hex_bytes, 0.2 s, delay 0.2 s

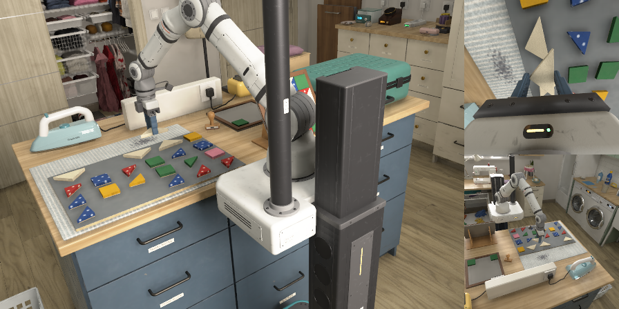R -343 587 1437, 0 100 0, 49 0 -87, 49. Base. Camera 683, -3 45 89, 100 8 0

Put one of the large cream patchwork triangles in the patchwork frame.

AE27CB7A980080080094A800800800
